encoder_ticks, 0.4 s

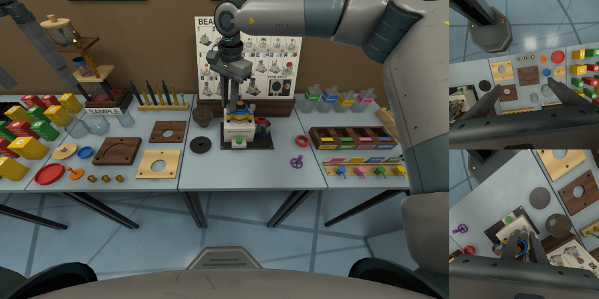R joints 106 16 -100 89 -75 85 -67, 624 -22 172, 0 0 -100, 68 73 0, 28. L joints 130 64 -99 107 -64 111 -134, 479 408 351, 0 0 -100, 0 100 0, 128. Torso joints 676. Base. Camera 131 1 544, 61 -1 -79, -1 -100 0
3255,2235,911,3055,1200,3016,1287,28,3532,2775,925,3264,1316,3309,529,128,676,0,0,2048

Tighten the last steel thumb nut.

3218,2238,966,3053,1164,3060,597,28,3532,2775,925,3264,1317,3309,529,128,676,0,0,2048
